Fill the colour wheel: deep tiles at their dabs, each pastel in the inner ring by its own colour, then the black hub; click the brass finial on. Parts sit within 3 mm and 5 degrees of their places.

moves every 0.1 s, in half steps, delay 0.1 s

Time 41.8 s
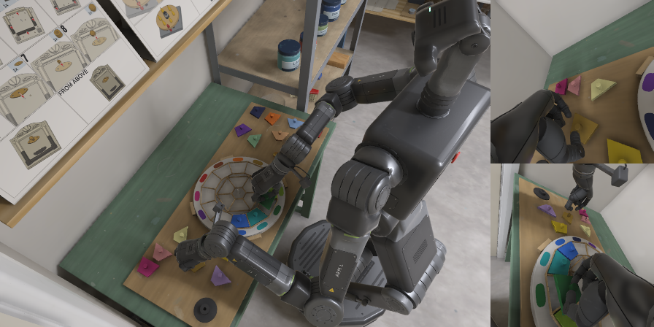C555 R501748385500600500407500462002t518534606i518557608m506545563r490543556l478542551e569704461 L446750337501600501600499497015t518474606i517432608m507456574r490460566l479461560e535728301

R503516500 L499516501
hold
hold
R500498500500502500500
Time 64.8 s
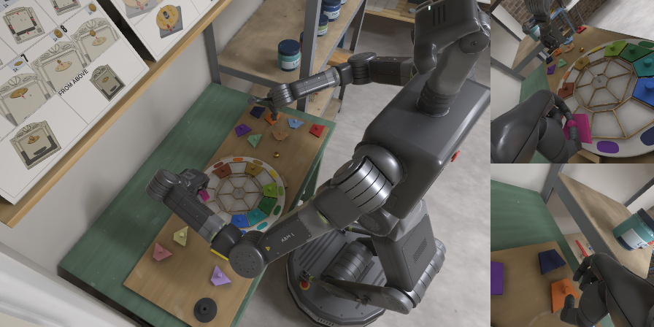C555 R511753486500600500491500600014t517526607i517568608m507543574r490541566l478539560e589699485 L447744391500600500442500418002t518466606i518443608m507455562r490458556l478458551e491712326

L521520524500550500500e477482537
L515528516500532500500
L510528507500516500500
L506522503
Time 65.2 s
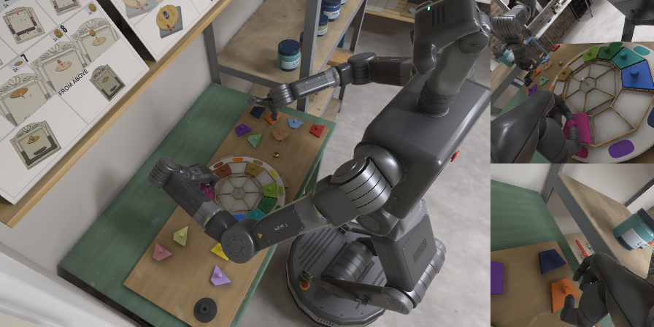C555 R511753486500600500491500600014t517526607i517568608m507543574r490541566l478539560e589700485 L451748395500600500421500439002t518466606i518443608m507455562r490458556l478458551e486708334

L503510500
L503504500
hold
Lt500496498i502507495r500499500
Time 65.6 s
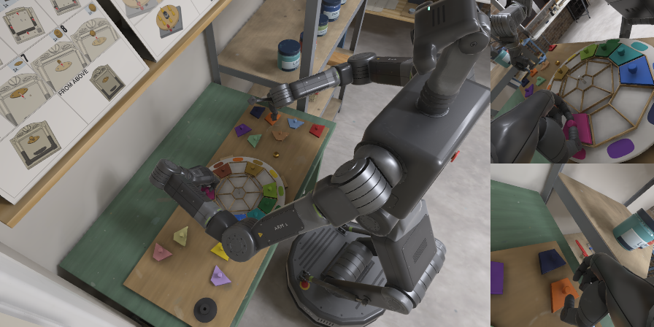C555 R511753486500600500491500600014t517526607i517568608m507543574r490541566l478539560e589700485 L451751396500600500419500441002t518466606i518443608m507455562r490458556l478458551e486709335

hold
R503502500 L503496500500502500500
R503508497 L503496503500506500500
R501516496 L504498504500508500500
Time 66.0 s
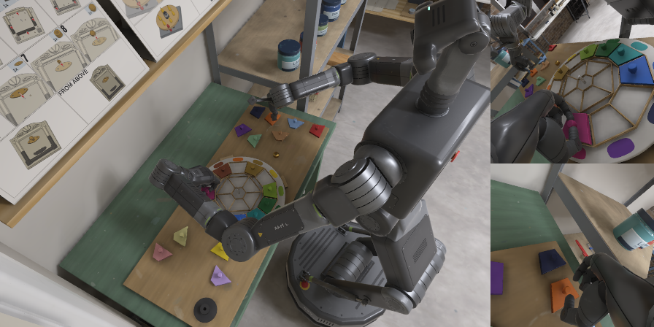C555 R511753486500600500491500600014t517526607i517568608m507543574r490541566l478539560e589700485 L451751396500600500419500442002t518466606i519443608m507455562r490457556l478458551e486709335

R501522499 L504500504
R503522500 L503504503
R503516500 L503506500
R501506499 L501508499
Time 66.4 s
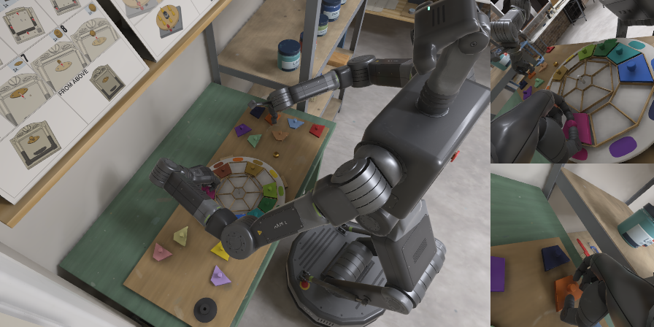C555 R511758486500600500491500600014t517526607i517568608m507543574r490541566l478539560e589702484 L451752396500600500417500444002t518466606i519443608m507455562r490457556l478458551e486708337

L501508499
R503500500 L503506500
hold
hold
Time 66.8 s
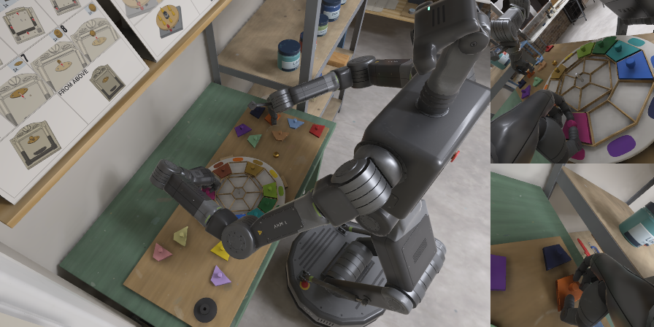C555 R511759486500600500491500600014t517526607i517568608m507543574r490541566l478539560e589702484 L451754396500600500417500444002t518466606i519443607m507455562r490457556l478458551e486709337

hold
Rt500505500i500495500 Lt500498499i500504498
Lt500499500i500501500
L503496500t500501500i500499500
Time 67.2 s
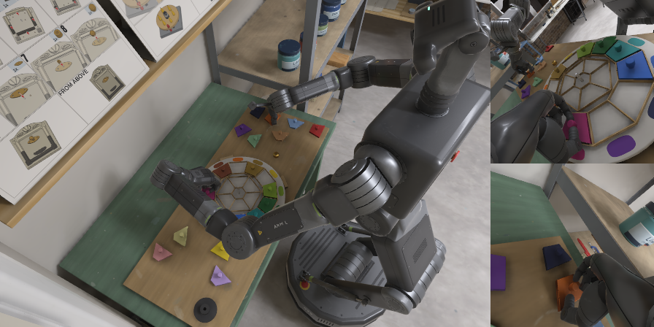C555 R511759486500600500491500600011t517528607i517566608m507543574r490541566l478539560e589702484 L451754396500600500417500444003t518466606i519443608m507455562r490457556l478458551e486709337

Ri500495500 Lt500502500i500499500
Rt500501500i500495500 Lt500503500i500498499
Rt500501500i500495500 Lt500503501i500498500
Rt500503500i501495500 Lt499507500i499491500m500501504r500501502l500501501
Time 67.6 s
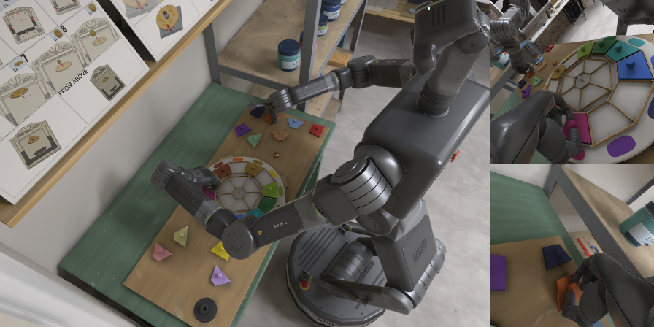C555 R511759486500600500491500600005t517532607i518560608m507543574r490541566l478539560e589702484 L451754396500600500417500444006t518469607i519441607m507455562r490457556l478458551e486709337

Rt500504500i501495500 Lt499505500m500501506r500500504l501502505
Rt500500499i500499499 Lt499502499r500501504l500501504
Rt501502497i501497497m500500498r500500498l500501498 Li499499500m500500506r500503504l501502504
Rt501505496i501495496m500500497r500500497l501500497 Li499500500m500500506r500502504l501501505
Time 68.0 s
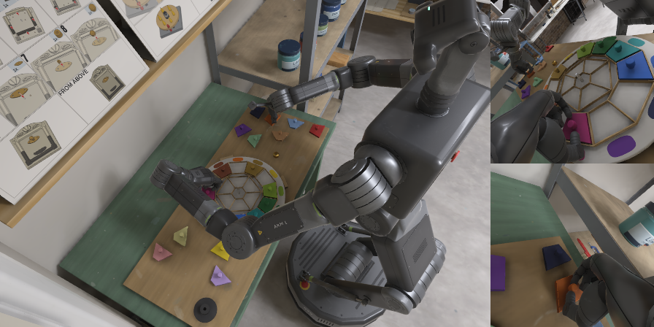C555 R511758486500600500491500600004t517532607i518558608m507543574r490541566l478539560e589702484 L451754396500600500417500444015t517474606i518432608m507456568r490458560l478460555e486709337

Rm500500497l501501497 Lm500501505r500501505l501501504
R503492500t500505498i501494497m500500497r500500497l501501497 L503492500
R503480500m500500497r500500497 L503480500l500500501e493490496
R500464494500494500500m500500497l500500498 L503466500r500500501e487482490
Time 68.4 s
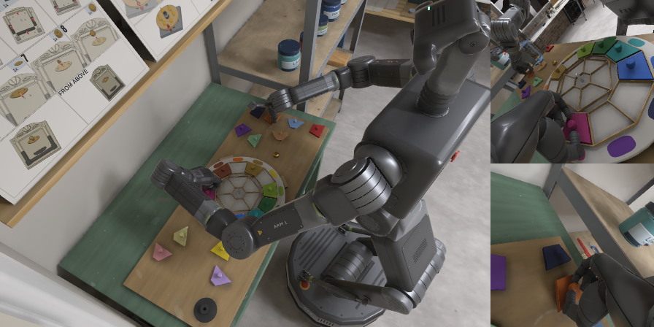C555 R511758486500600500491500600002t518534606i519558607m507543570r490541562l479540556e589702484 L451753396500600500417500444014t517474606i517433608m507457574r490460565l479461559e486709337

R493446484500484500500m500500497r500500497l500500498 L503454500e485476487
R483436466500466500500 L506458492500502500500e486478483
R472438446500444500500m500500497r500501497l500501498 L510474473500510500500e490480470
R462454428500424500500e493468515 L520490441500520500500e493474442
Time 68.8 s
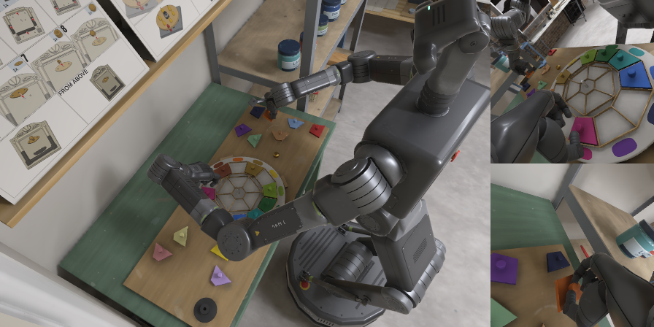C555 R508748481500600500475500597002t518534606i519558607m507543567r490541559l479540554e589698486 L451746395500600500416500445014t517473606i517433608m507457574r490460566l479461559e484705334

R457476416500414500500e493474510 L532496401500534500500e495460409
R455492412500412500500m500501498r499501498l500501498e491482506 L539498372500546500500e502448391
R455498412499410501500e489486500 L545498355499552499500e514446388
R454498413499410501500e484486498 L545500358499552499500
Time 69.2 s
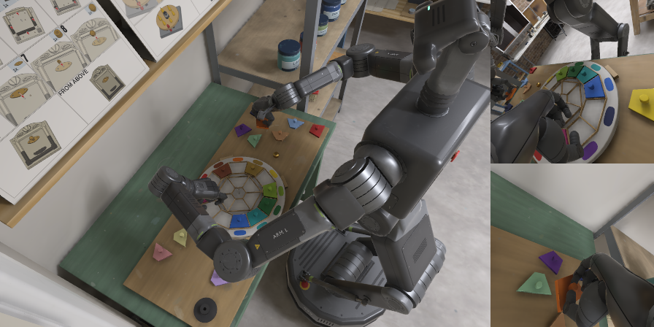C555 R499744465501600501426500567002t518534606i519558607m507544564r490542557l478541552e587693488 L457746375499600500405499467014t517473606i517433608m507457574r490460566l479461559e484698317

R455498415499410501500e477482494 L542504369499548499500
R455500415499410501500 L533514394499538499500
R453496415499408501500 L523524427499526499500
R453500415497410500500 L514530458499516499500
